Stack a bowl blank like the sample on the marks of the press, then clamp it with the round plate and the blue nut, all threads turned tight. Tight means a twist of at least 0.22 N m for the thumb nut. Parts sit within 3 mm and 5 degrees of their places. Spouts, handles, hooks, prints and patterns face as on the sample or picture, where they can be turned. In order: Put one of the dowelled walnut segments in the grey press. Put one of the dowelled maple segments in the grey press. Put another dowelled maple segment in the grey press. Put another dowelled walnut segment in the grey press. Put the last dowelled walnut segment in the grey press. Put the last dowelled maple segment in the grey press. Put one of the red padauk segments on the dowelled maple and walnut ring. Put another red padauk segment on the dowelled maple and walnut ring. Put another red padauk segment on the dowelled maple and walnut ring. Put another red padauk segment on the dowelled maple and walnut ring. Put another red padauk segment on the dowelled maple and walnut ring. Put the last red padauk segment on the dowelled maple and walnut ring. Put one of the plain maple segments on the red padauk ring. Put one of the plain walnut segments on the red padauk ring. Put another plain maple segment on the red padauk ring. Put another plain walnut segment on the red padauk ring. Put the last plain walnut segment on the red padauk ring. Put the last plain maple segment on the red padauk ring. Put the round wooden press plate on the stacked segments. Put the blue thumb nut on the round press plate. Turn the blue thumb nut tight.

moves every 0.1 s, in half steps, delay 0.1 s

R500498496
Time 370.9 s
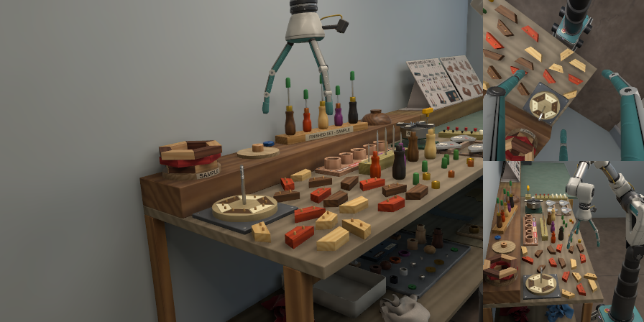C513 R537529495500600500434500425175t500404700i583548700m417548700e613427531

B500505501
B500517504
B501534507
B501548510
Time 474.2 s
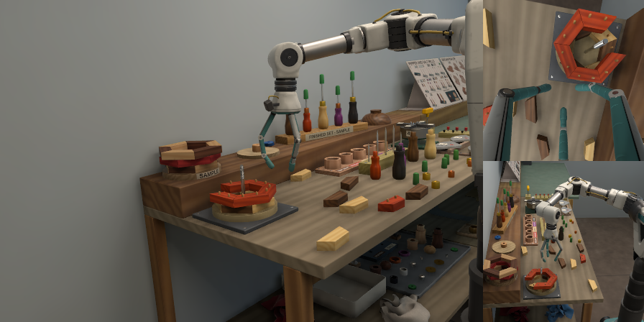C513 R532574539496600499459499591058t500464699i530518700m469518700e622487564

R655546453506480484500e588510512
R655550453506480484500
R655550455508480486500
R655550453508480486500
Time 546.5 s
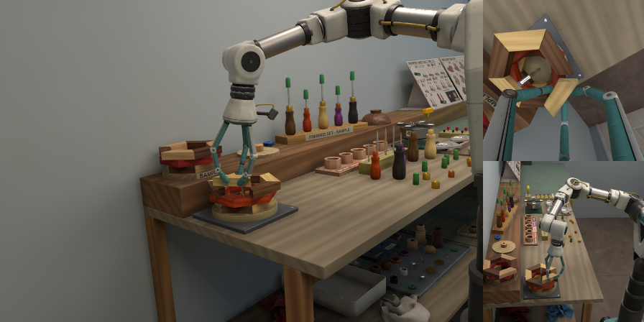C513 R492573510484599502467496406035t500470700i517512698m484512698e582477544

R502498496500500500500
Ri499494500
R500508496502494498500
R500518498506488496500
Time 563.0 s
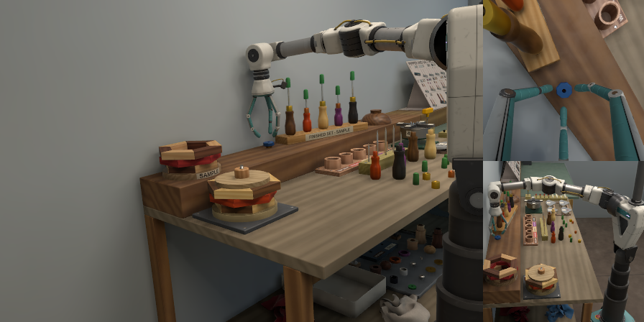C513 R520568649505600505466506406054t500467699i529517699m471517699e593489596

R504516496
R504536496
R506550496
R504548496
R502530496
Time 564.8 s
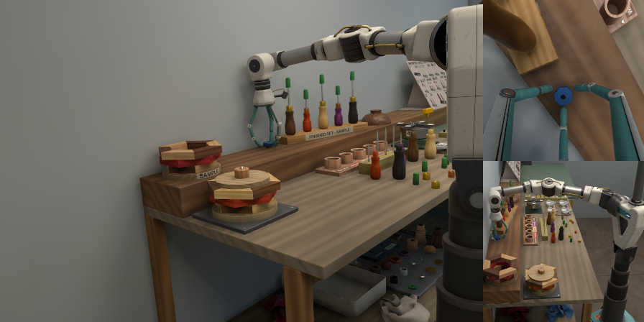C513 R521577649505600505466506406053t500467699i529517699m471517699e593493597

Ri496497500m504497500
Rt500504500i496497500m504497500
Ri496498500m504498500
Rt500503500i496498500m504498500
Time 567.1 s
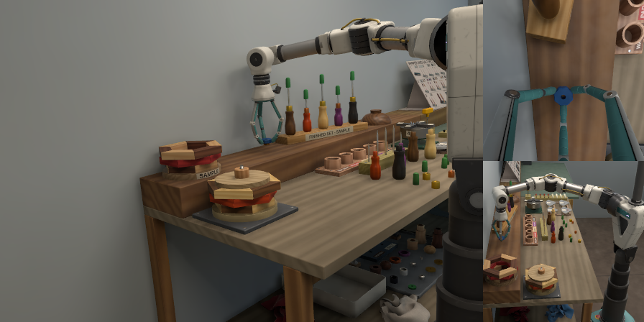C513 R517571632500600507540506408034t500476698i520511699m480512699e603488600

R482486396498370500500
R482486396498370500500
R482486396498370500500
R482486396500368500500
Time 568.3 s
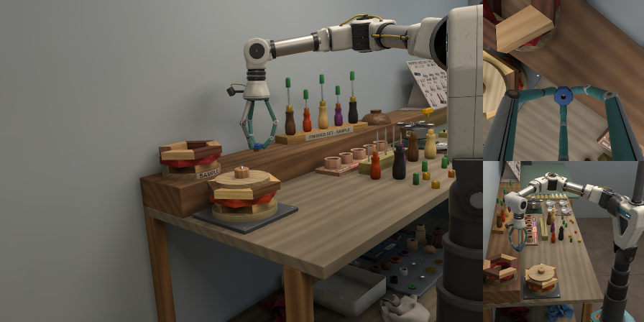C513 R507566583494600497550506586034t500477698i520512699m479512699e598486598

R478486396498368500500e450496479
R478488396498370500500
R478488396500368500500
R478488396500370500500
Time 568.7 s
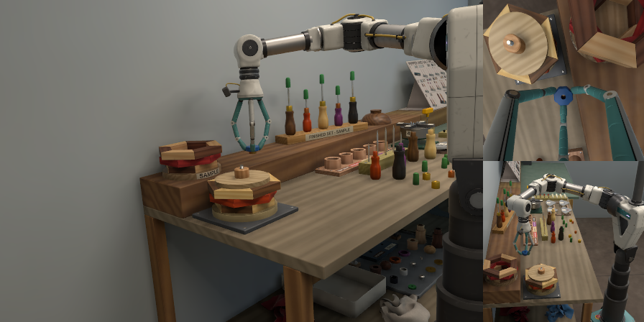C513 R504564566498600493479506598034t500477698i520512699m479512699e589485594

R476486396500370500500
R478486396500370500500
R478488394498368500500e431498455
R480488396500372500500
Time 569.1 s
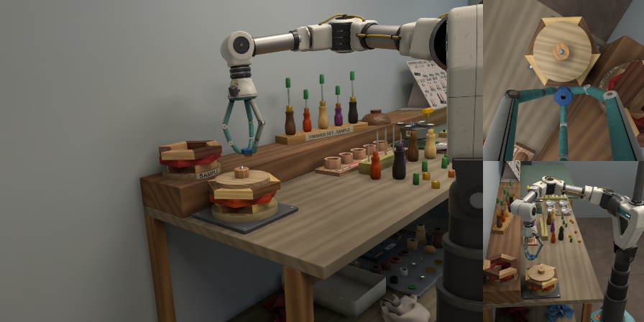C513 R500563547504600494414506550034t500477698i520512699m479512699e578486588

R480488400500378500500
R484492414500394500500
R489498430500416500500
R491502452498442500500
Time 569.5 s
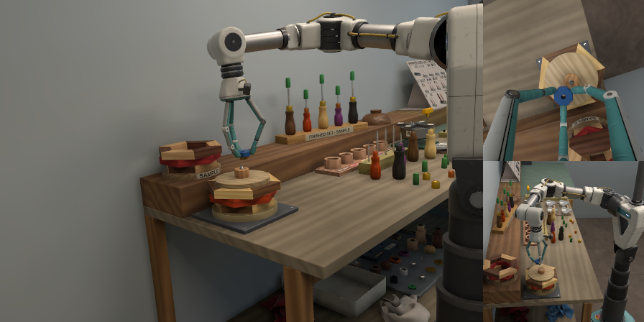C513 R497561534507600498400507496034t500477698i520512699m479512699e568485580

hold
R500500488500486500500
hold
hold
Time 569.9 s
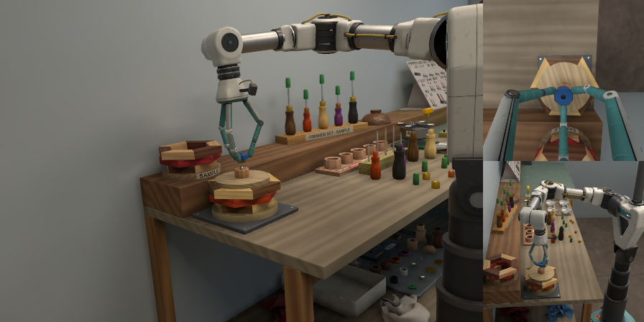C513 R496562530507600498403507476034t500477698i520512699m479512699e566486579

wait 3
R500498498
hold
Rt500515496i476487491m526488490
R500498498
hold
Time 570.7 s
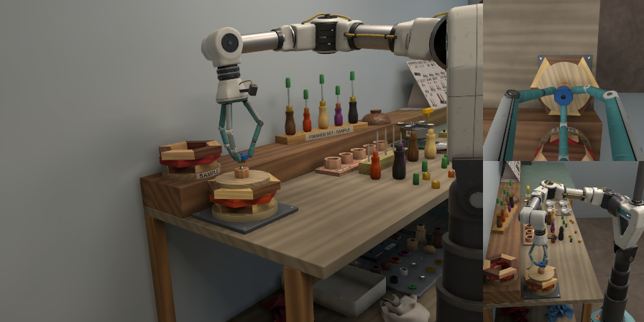C513 R496562530507600499403507476034t500477698i520512699m480512699e566486579

hold
R502504498500504502500
R504510500498506504500
R504514500498506504500
R502512500
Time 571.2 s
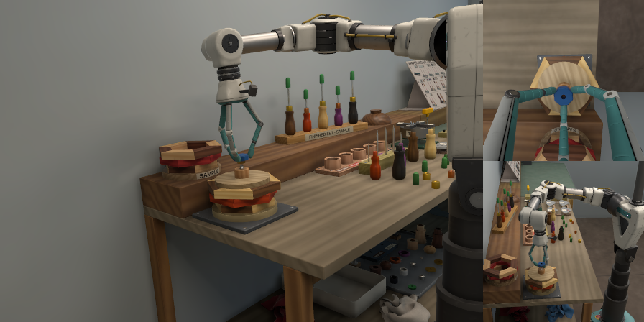C513 R496564531506600498402505479034t500477698i521512699m480512699e567486580

R500510496500502502500
R500506496500504500500
R502504496502524500500
R502502498500550500500i474488490m524486490
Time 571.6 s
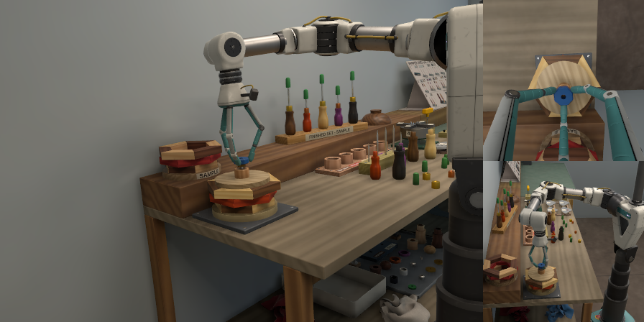C513 R496565531505600497402504480034t500477698i521511699m480512699e567487580

R502502498500588500500e510496508
R502502498500618500500
R504502498500638500500
R504502498500646500500e516490512
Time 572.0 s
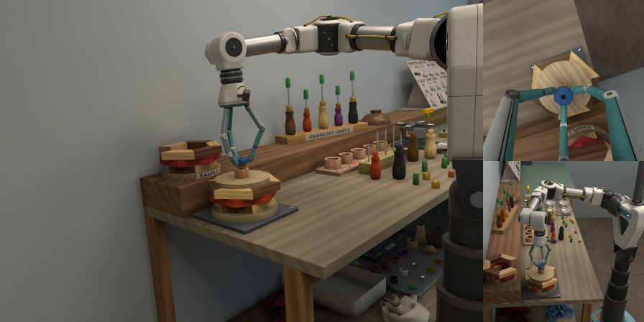C513 R496565531503600495407504537034t500477698i520511699m480512698e569486581

R504502498500648500500
R504502496500650500500
R502502496500650500500
R502502496500650500500e510482504
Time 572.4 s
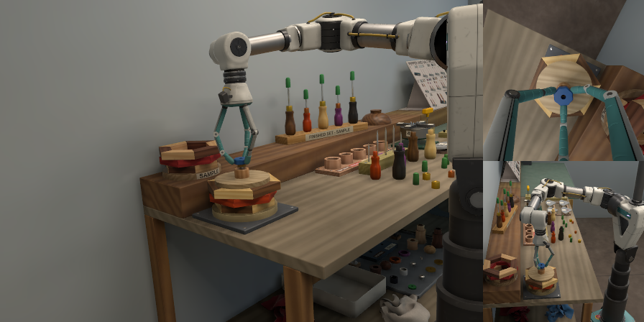C513 R496565531499600495455504589034t500477698i521511699m480512698e571484583

R502502496500650500500
R502502496500650500500
R502502496500650500500
R502502496500650500500i474489491m525487491e498476492
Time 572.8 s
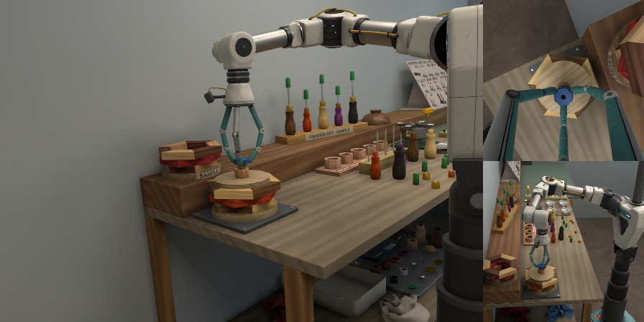C513 R496565531495600497545504589034t500477698i520512699m480512698e572480582

R502502496500650500500
R500502496500650500500
R500502496500650500500
R500502496500650500500e486478480
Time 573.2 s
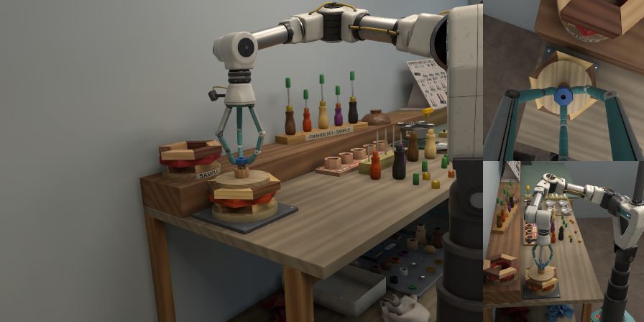C513 R496565531495600501593505536034t500477698i520512699m480512698e571476580

R500502496502650500500
R500502496502650500500
R500502496500650500500
R500502498500650500500e488484482
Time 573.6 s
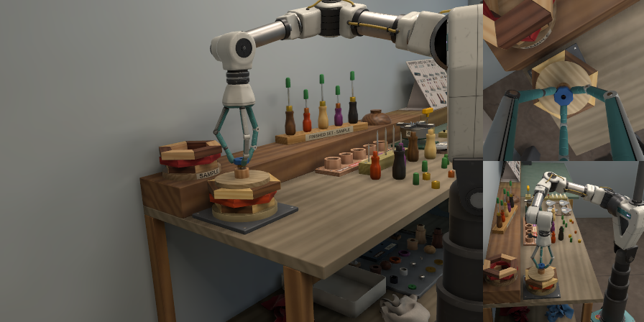C513 R496565531498600505584505447034t500477698i520512699m480512698e568472577

R500502498500650500500
R500502498500650500500
R500502498500650500500
R500502498500650500500e492488486
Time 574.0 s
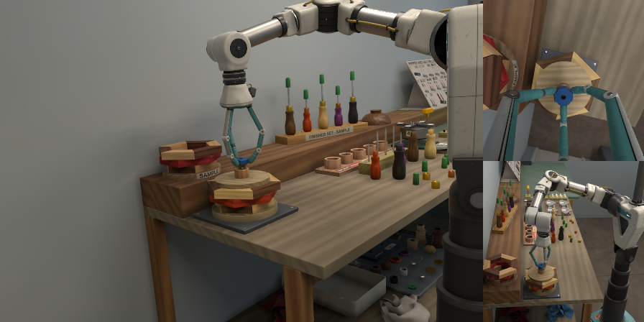C513 R496565531502600505517504402034t500477698i520512699m480512698e567470574

R500502500500650500500
R500502500500646500500
R500502500500628500500
R500502498500602500500
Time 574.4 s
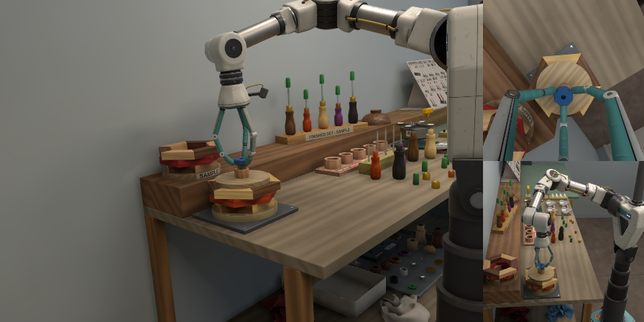C513 R496565531505600502448504414034t500477698i520512699m480512698e566467572

R502502498500564500500
hold
hold
hold
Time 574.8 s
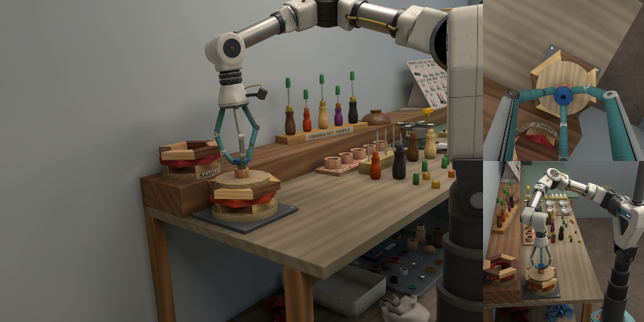C513 R496565531505600500421504438034t500477698i520512699m480512698e567466572

hold
R502498498
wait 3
R502500498500496502500t500512497i478490492m521489493
R502500498500492504500t500505499i490496498m509495498
R502500498500480506500t500499500i501500500m500501500
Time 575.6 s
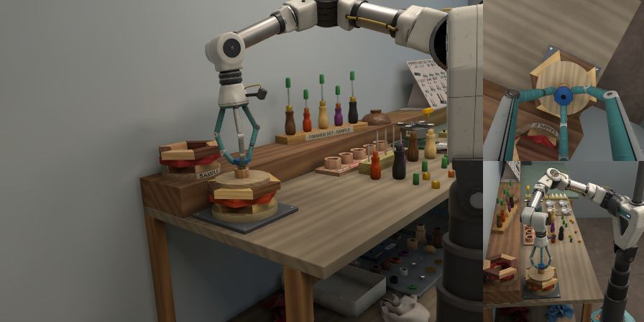C513 R496565531504600500422504437035t500476698i520512699m479512699e567466573

R502500498500466506500t500499500i501500500m499501500
R502500498498432506500t500498500i502500500
R502498498498400506500t500498500i502500500m499501500
R502498496498376504500t500496500i503501500m497502500
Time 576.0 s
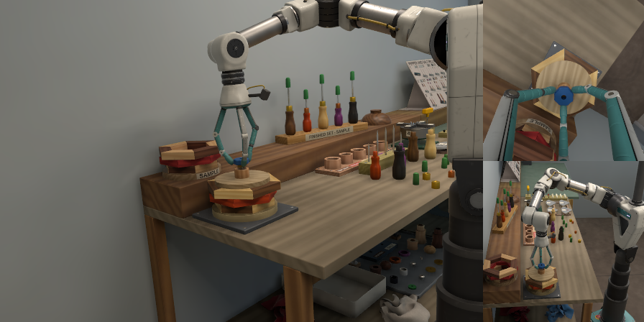C513 R496566531501600500439501421039t500474698i523514699m478513699e569468575

R502498498500364502500t500498500
R500496496500362500500t500498500i502502500
R500498496500360500500t500498501i502501500m498501500e500524510
R500498496500362500500
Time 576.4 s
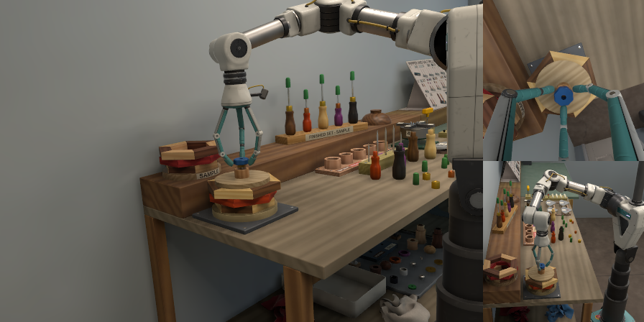C513 R496565531500600500518500402047t500471699i526515699m474515699e569472577

R502498498500362500500
R502498498500362500500t500499500
R502498498500360500500
R502498496500360500500e500518506
